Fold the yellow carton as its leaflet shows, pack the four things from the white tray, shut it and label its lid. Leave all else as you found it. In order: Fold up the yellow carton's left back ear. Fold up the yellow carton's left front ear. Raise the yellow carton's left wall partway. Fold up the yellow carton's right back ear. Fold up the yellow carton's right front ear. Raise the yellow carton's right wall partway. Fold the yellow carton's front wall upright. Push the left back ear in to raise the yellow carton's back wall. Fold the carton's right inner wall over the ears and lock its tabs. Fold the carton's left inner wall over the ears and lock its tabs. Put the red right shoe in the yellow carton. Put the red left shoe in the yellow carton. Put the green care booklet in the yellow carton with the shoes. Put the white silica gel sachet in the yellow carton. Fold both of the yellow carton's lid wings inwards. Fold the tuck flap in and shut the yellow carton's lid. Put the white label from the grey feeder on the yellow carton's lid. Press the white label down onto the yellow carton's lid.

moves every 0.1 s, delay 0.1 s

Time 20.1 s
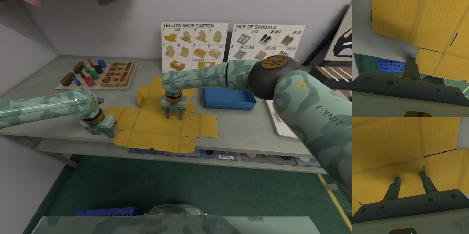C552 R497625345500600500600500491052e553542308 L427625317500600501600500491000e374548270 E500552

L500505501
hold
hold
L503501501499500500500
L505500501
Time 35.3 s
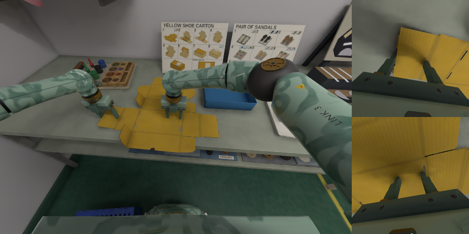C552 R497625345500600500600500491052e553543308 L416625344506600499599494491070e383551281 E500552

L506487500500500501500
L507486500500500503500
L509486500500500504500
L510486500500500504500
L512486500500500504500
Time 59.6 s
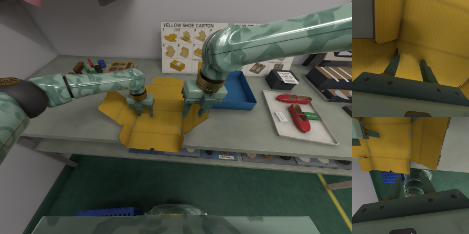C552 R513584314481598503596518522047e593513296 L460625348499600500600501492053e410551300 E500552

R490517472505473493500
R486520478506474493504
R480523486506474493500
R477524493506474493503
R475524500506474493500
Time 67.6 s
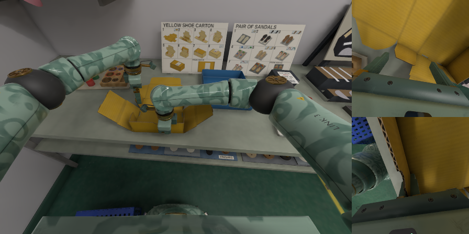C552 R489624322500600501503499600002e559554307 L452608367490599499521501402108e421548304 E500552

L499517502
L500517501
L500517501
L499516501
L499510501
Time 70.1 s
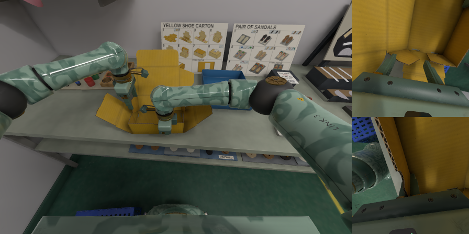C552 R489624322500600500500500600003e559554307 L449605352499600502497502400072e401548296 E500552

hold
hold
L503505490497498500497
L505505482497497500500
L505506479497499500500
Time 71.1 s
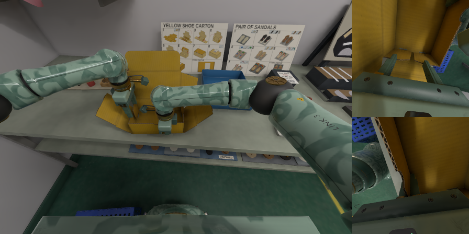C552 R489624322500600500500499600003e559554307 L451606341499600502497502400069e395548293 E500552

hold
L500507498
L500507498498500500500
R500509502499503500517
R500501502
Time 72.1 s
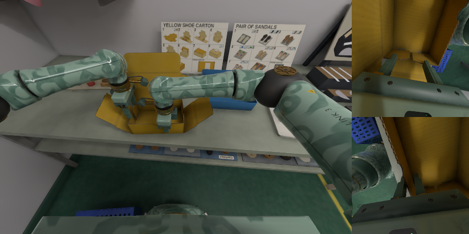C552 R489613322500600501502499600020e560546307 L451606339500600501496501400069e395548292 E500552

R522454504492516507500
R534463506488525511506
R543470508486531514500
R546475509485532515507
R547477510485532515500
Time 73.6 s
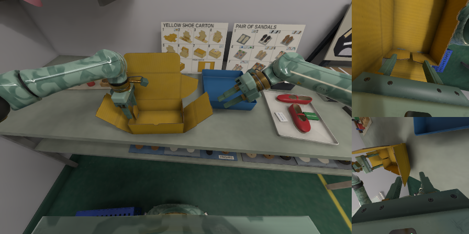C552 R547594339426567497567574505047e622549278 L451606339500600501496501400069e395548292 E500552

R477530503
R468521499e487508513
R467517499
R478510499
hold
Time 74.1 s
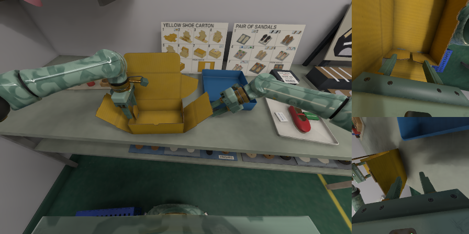C552 R537610341425567498567575502047e616557283 L451606339500600501496501400069e395548292 E500552

R499500500
hold
R497498501
R486487502
R472476502
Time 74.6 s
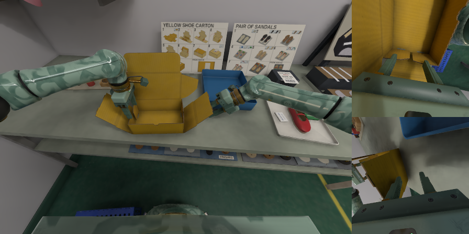C552 R534611341426567498567574502047e615557284 L451606339500600501496501400069e395548292 E500552

R463476501500499500500
R460483500500499500503
R462491499
R466496499
R471502500e483498512
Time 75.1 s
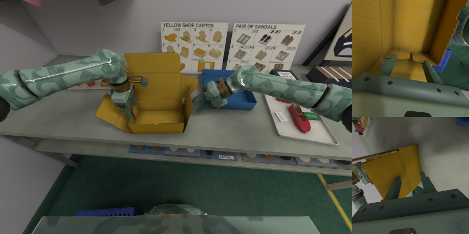C552 R517601341426567497567574503050e608554291 L451606339500600501496501400069e395548292 E500552

R475505500500500500504
R482506500
R488509500
R492510500500500498500
R493511500500500496503
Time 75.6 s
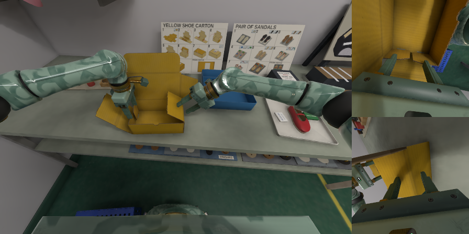C552 R506604341426567497567574503054e601554295 L451606339500600501496501400069e395548292 E500552

R495511500500500493500
R497512500500500490500
R497513499500500486500
R496513499500500482500
R496513500500500480500
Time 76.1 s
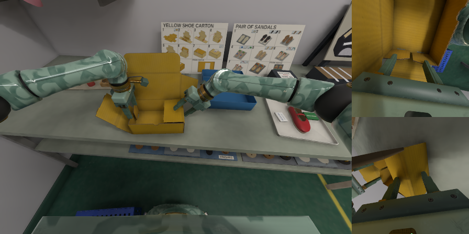C552 R503609341435576498576565503057e595551299 L451606339500600501496501400069e395548292 E500552

R497514501501500480497
R499515501501500479500
R500515501501500478495
R500515501500500478500
R501516500500500478500e457487508
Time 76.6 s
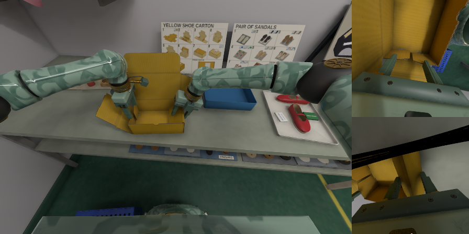C552 R502616341467594499594533503052e580542306 L451606339500600501496501400069e395548292 E500552

R501517500500499478500
R502516500501499481488
R503511500501500488500
R505505500500500496490
R508500501500500499488
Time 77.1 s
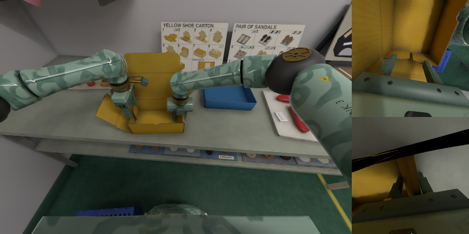C552 R503624340499600500600501504040e561539308 L451606339500600501496501400069e395548292 E500552

R509498500500500500490
R510498500500500499490
R509498500500500499490
R508499501
R506499501500500499493
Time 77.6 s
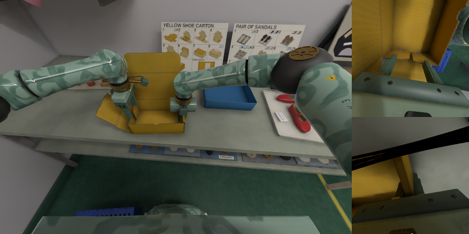C552 R507623340499600500600501503014e565538308 L451606339500600500496500400069e395548292 E500552

R504499501500500499486
R500498501
R499499501 L498507500
hold
hold
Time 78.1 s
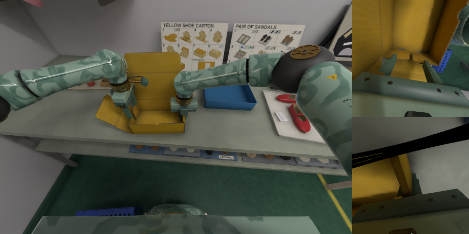C552 R508623341501600501600499503009e564537308 L451606339500600500496500400069e395548292 E500552

R499500506507499501509
R499501512515498501500
R500502513522499501500
R500503508521500501500
R500506504516499500500
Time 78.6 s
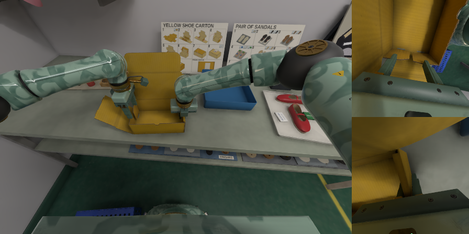C552 R507623344499598520600500504009e566535307 L451606339500600500496500400069e395548292 E500552

R500509501512499500500
R500513499e502511501
R500516498505499500500e503517501
R500517498
L499506500
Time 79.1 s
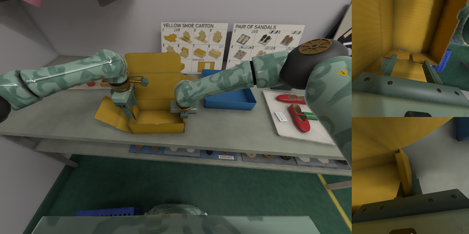C552 R507623346498595531600500504010e567535308 L451606339500600500496500400068e395548292 E500552

R500513498 L499500500
R500510498 L498491500
R500509498 L496478499
L493469496
L486470492
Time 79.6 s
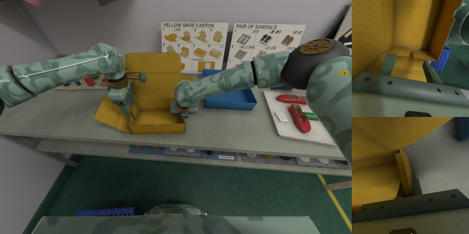C552 R507623345498595531600500505009e568535307 L450600338500600500496500400069e394546292 E500552

L480475488499499499497
L477478486494488495497
L477479484489476490497
L477480484487470488500
L476482485486469487497
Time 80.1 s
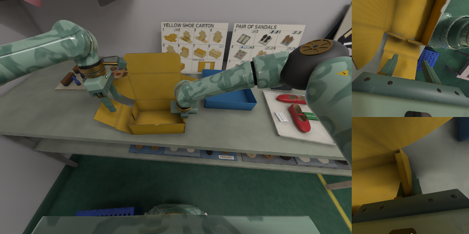C552 R507623345498595531600500505009e568535307 L439588332510599492518490402063e385538284 E500552

L473486489486469487500
L471491494486470487497
L470498499487470487500
L470503503487470487497
L470506506487470487500
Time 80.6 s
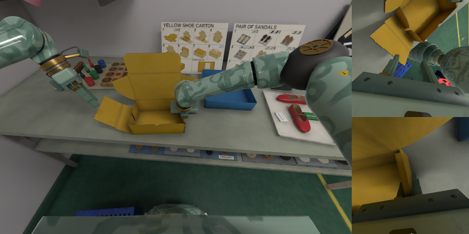C552 R507623345498595531600500505009e568535307 L425584328541590484560460430054e374538271 E500552

L471509508487469487497
L473513510487469487500
L475517511487470487497
L483523511487470487500
L490528511488472488497
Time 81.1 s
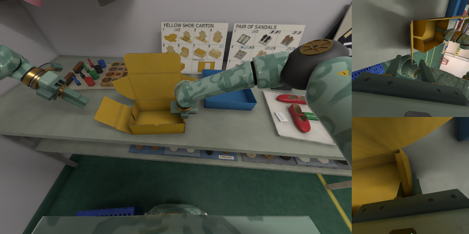C552 R507623345498595531600500505009e568535307 L411590332568573494572433482048e370542263 E500552

L496532511492482493500
L501533509497493498500e505520505
L513530506e506520506
L522525503
L530520501
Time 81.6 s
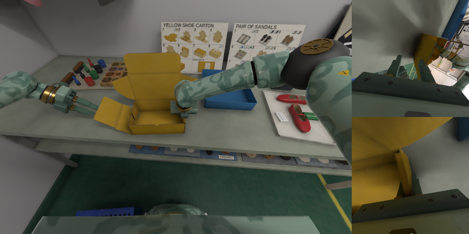C552 R507623345498595531600500505009e568535307 L412606336574567503567426504045e371552263 E500552

L533517501
L522510501
L509503500
hold
hold
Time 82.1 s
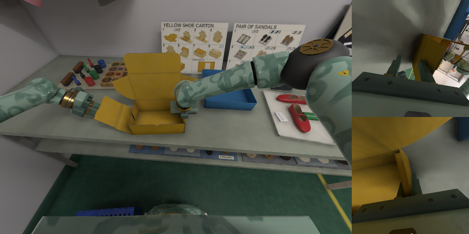C552 R507623345498595531600500505009e568535307 L423612337574567503567426503045e373555265 E500552

L509493499500500500503
L519486497
L524482497
L525482497
L530484499
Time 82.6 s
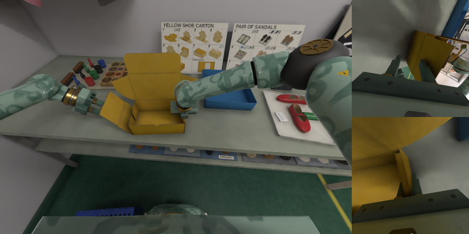C552 R507623345498595531600500505009e568535307 L430607336574567503567426503048e372554265 E500552

L536487500
L538492501
L534496502500500499504
L529501501e507500512
L524504501
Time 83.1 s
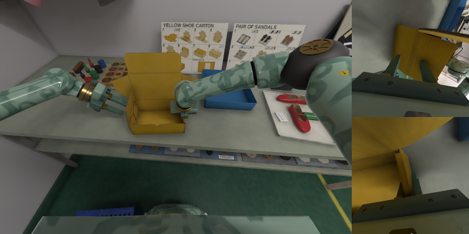C552 R507623345498595531600501505009e568535307 L448602336574567504567426503052e375554269 E500552

L518506501500500500500
L513508500500500500504
L509510500500500502500
L506511500500500504500
L504511500499500507500
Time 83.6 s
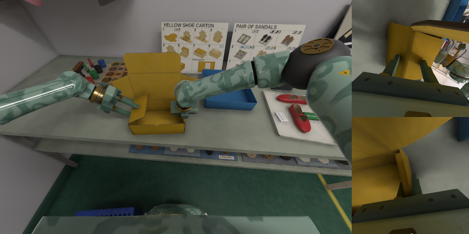C552 R508623345498595531600500505009e568534307 L455605337573568504568427503056e377554273 E500552

L504513499499500510503
L505514499499500514500
L506514499499501517500
L506515500499501519500
L505516500499500519495
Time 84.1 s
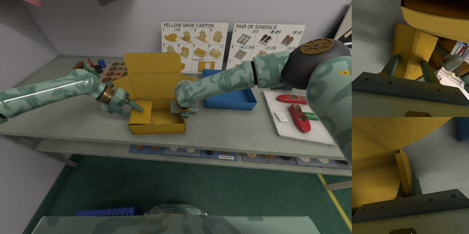C552 R508623345498595531600500505009e568534307 L456610337556583503583444504060e381552278 E500552

L504519500499500520500
L504520499498500520497
L503521500498500521500
L503521500499500521497
L503522499499500520500
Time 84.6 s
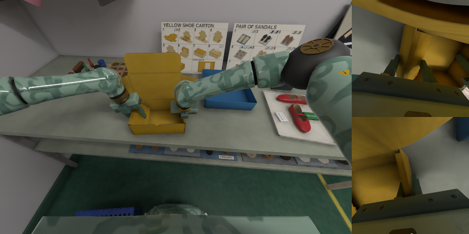C552 R508623345499595532600500505009e568534307 L456618337520598501598480505051e390546289 E500552

L502521499499500517490
L499515499499500510500
L499509500499500502490
L496504500500499499490
L496502499500499498490
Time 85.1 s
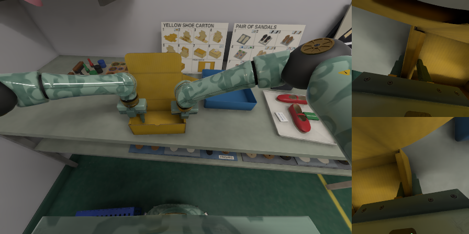C552 R508623345499595532600500505009e568534307 L454623337499600500600501504033e400545296 E500552

L493500499500500499490
L492499499500500500490
L493499500500499501490
L494500501500499501490
L497500501499500501491
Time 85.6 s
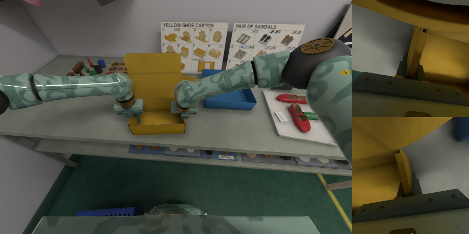C552 R508622345498595532600500505009e568534307 L452623336500600500600500505014e397545294 E500552

L501500501499500501494
L502500501500500500495
L502500501500499499495
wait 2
L502501503508499499509
L502502505515499500500e490498493
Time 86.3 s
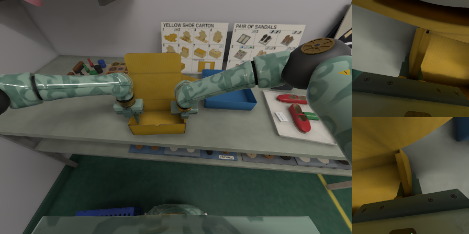C552 R508622345499595532600500505009e568534307 L451623336499600500600501504008e397544294 E500552

L502503505520500500500
L502504505519500500500
L502507504516500500500
L502510502512500499500
L502513501
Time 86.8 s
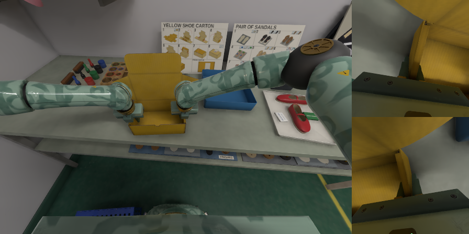C552 R508623345498595532600500505009e568535307 L451624339497596528600502505010e393545291 E500552

L502515499504500499500
L502516499503500499509
L502515499
L502512499
L501508499
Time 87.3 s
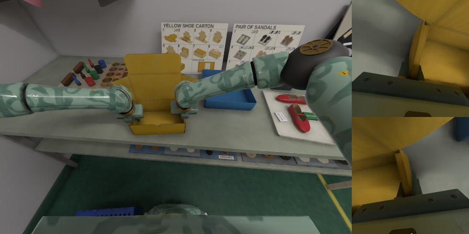C552 R508623346498595532600500505009e568535308 L451624340497595531600501505010e392546291 E500552

hold
L502508499
hold
hold
R499510499503500500515 L502508499503500499514
hold
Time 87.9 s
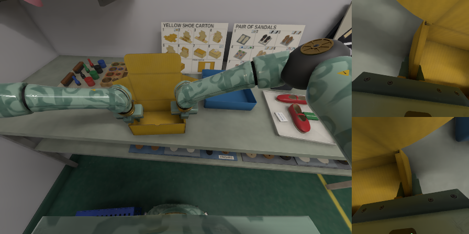C552 R508623345498595532600500505009e568534307 L451624340497595531600501505010e392546290 E500552

hold
hold
R500506498502501500504 L500504498503500501504
R500498496 L500496498
R500484496 L500486499
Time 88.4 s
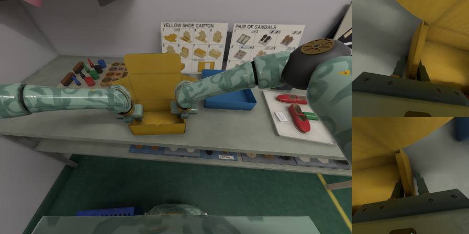C552 R507623345498595532600501505028e568534307 L452623339499595532600499505028e391546290 E500552

R500468498 L500474500
R500457499502500500503 L500467500501500500503
R500455500 L500467500
R504459496500498499500 L500469500500502501500
R511464489499494498500 L500469499499506502500e499480498
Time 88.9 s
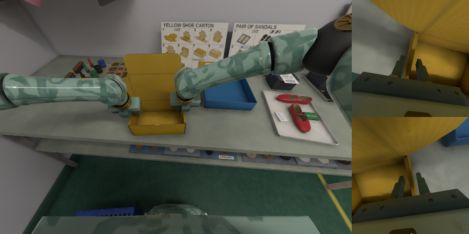C552 R508607344498594534600501505031e571523305 L452611339499594534600500505031e390539288 E500552

R520472480498486497504 L501469494498515503504e496481495
R527482473496476496500 L501472486496525504500
R530489469494470495500 L500478478495532505500
R531491469493467494500 L499484472494535506500
R531491468493466494503 L499487468494536506504
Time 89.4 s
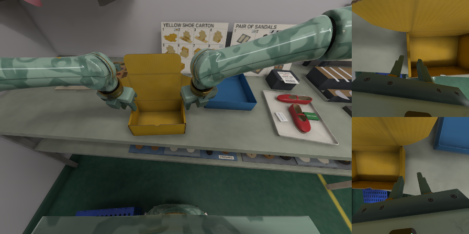C552 R518593334494596529594496535035e587516299 L452596334503596529596505472035e386531284 E500552

R532491468493466494500 L499489467493535506500
R532491468493467493500 L499489467493535506500
R533491468494467493500 L498489467494535506500
R533491467494466494504 L497489467494535506503
R533490467493466494500 L497488467493535506500
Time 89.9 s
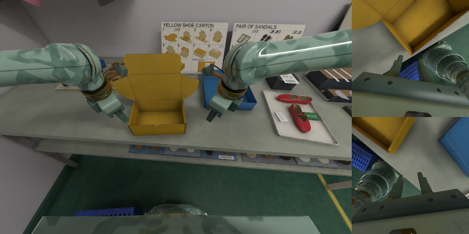C552 R535588318493599514557493582038e606517289 L451589317506599514560508420039e382529279 E500552

R533490468493467493500 L497488467493535506500
R533490469493467493500 L497489467493535506500
R526492475495473495500 L497491474495528505500
R514496487497486497500 L499496487497514502500
R504500496 L500499497499504501503
